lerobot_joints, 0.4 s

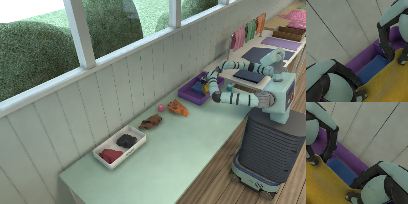R joints 82 41 -50 86 75 -80 79, 661 -56 116, 4 25 -97, 99 11 7, 4, tips 15 32 104, 18 49 105, 4 50 105. L joints 89 42 -61 84 76 -74 83, 663 38 115, 4 -25 -97, -99 10 -7, 6, tips 14 -33 103, 17 -50 104, 4 -53 105. Torso joints 159. Base. Camera -180 1707 1267, 54 -60 -59, -76 -64 -5
{"right_j1.pos": 81.5, "right_j2.pos": 41.3, "right_j3.pos": -49.7, "right_j4.pos": 86.4, "right_j5.pos": 74.7, "right_j6.pos": -80.5, "right_j7.pos": 79.2, "right_grip.pos": 5, "right_thumb_x.pos": 15.4, "right_thumb_y.pos": 32.3, "right_thumb_z.pos": 104.0, "right_index_x.pos": 18.1, "right_index_y.pos": 49.1, "right_index_z.pos": 105.0, "right_middle_x.pos": 4.1, "right_middle_y.pos": 49.5, "right_middle_z.pos": 104.6, "left_j1.pos": 88.8, "left_j2.pos": 42.3, "left_j3.pos": -61.0, "left_j4.pos": 84.3, "left_j5.pos": 76.3, "left_j6.pos": -73.9, "left_j7.pos": 83.4, "left_grip.pos": 7, "left_thumb_x.pos": 13.5, "left_thumb_y.pos": -33.0, "left_thumb_z.pos": 103.2, "left_index_x.pos": 17.4, "left_index_y.pos": -50.2, "left_index_z.pos": 104.4, "left_middle_x.pos": 3.6, "left_middle_y.pos": -52.8, "left_middle_z.pos": 105.1, "t1.pos": 158.8, "forward.pos": 0.0, "left.pos": 0.0, "turn_left.pos": 0.0}

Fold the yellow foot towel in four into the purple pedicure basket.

{"right_j1.pos": 81.0, "right_j2.pos": 38.4, "right_j3.pos": -50.0, "right_j4.pos": 79.5, "right_j5.pos": 72.2, "right_j6.pos": -75.8, "right_j7.pos": 73.8, "right_grip.pos": 0, "right_thumb_x.pos": 15.4, "right_thumb_y.pos": 49.6, "right_thumb_z.pos": 96.8, "right_index_x.pos": 17.2, "right_index_y.pos": 38.4, "right_index_z.pos": 101.0, "right_middle_x.pos": 3.5, "right_middle_y.pos": 44.8, "right_middle_z.pos": 102.6, "left_j1.pos": 87.8, "left_j2.pos": 39.1, "left_j3.pos": -61.1, "left_j4.pos": 77.2, "left_j5.pos": 74.3, "left_j6.pos": -69.6, "left_j7.pos": 78.1, "left_grip.pos": 0, "left_thumb_x.pos": 14.9, "left_thumb_y.pos": -46.4, "left_thumb_z.pos": 97.5, "left_index_x.pos": 17.1, "left_index_y.pos": -40.8, "left_index_z.pos": 100.7, "left_middle_x.pos": 3.9, "left_middle_y.pos": -46.7, "left_middle_z.pos": 102.2, "t1.pos": 158.8, "forward.pos": 0.1, "left.pos": -0.1, "turn_left.pos": 0.0}
